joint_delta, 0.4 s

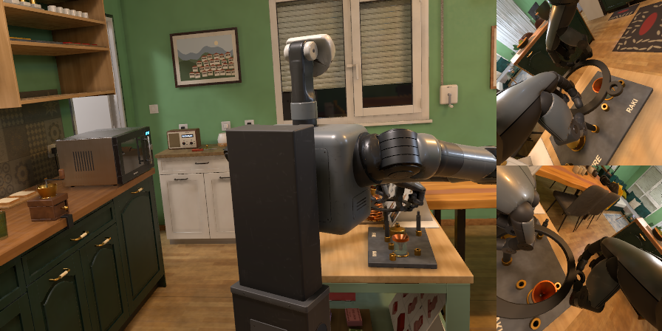R joints 64 48 -77 115 39 -98 115, 560 -93 962, -1 0 -100, 82 -57 -1, 10, tips 17 27 108, 25 62 109, 6 45 64, -14 43 56. L joints 47 20 -24 79 70 -90 -51, 613 39 963, 0 -1 -100, 3 100 -1, 1, tips 17 -33 108, 25 -56 110, 6 -45 64, -14 -43 56. Torso joints 699. Base. Camera -955 -581 1464, 78 60 -20, 59 -80 -8

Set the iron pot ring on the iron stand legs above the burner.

R515488498434491578413490t504515495i499483488m500500500r500500500 L507502508476476530538499t506485493i499517486m500500500r500500500 B500500500
